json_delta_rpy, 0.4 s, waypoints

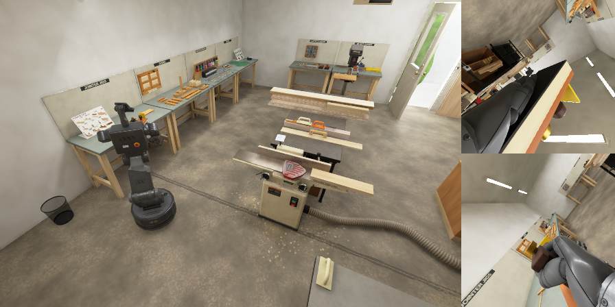R 496 31 1161, 88 45 16, 44 -89 7, 0, tips 17 48 116, 21 53 124, 5 36 119, -11 42 118, -27 54 108. L 582 -48 1098, 19 -42 88, -36 81 47, 28, tips 51 -105 74, 27 -143 97, 4 -153 102, -18 -145 98, -40 -122 85. Base. Camera -1950 -447 2289, 77 -23 -59, -29 -96 -1

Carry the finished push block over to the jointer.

{"right": {"position": {"x": -0.6, "y": 1.2, "z": 1.7}, "rotation": {"roll": -0.5, "pitch": 1.0, "yaw": 0.0}, "thumb": {"thumb_x": 5.7, "thumb_y": 30.2, "thumb_z": -19.3}, "index": {"index_x": -2.7, "index_y": -28.2, "index_z": -15.3}, "middle": {"middle_x": 0.0, "middle_y": -1.3, "middle_z": -0.6}, "ring": {"ring_x": -0.9, "ring_y": 0.4, "ring_z": -0.2}, "little": {"little_x": 1.3, "little_y": -1.6, "little_z": 0.1}}, "left": {"position": {"x": -0.9, "y": 0.2, "z": 3.2}, "rotation": {"roll": 0.2, "pitch": 0.2, "yaw": 0.0}, "grip": 0.30, "thumb": {"thumb_x": 0.4, "thumb_y": 0.6, "thumb_z": 1.2}, "index": {"index_x": -0.1, "index_y": -0.2, "index_z": -0.1}, "middle": {"middle_x": -0.1, "middle_y": 0.0, "middle_z": 0.0}, "ring": {"ring_x": 0.1, "ring_y": 0.0, "ring_z": 0.1}, "little": {"little_x": 0.1, "little_y": 0.5, "little_z": 0.2}}, "base": {"forward": -3.3, "left": -13.2, "turn_left": -0.7}}
